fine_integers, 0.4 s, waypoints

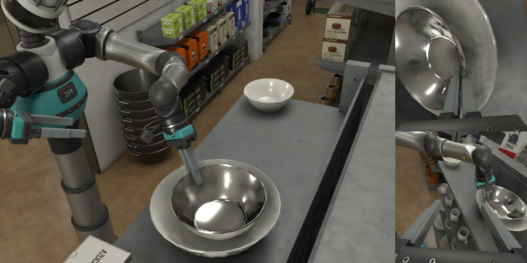R 284 -175 254, 44 78 -44, 89 -43 13, 80. L 530 -54 83, 44 -20 -88, -84 24 -48, 3. Camera 937 -684 749, -43 70 -57, 87 48 -8
28411,-17456,25362,-19279,-13205,-13054,8000,52960,-5398,8318,-16812,22759,-6351,296

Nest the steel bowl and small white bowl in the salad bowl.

28420,-17464,25368,-19272,-13201,-13061,8000,52928,-5349,6559,-16803,22714,-6454,29
